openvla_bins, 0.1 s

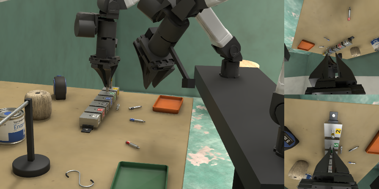R -109 -34 1329, -7 98 16, 98 10 -17, 7. L 23 -26 1073, -40 56 73, -81 16 -57, 24. Camera 461, 4 -95 -32

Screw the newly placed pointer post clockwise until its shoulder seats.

128 128 128 126 172 143 0 128 128 128 128 128 128 80
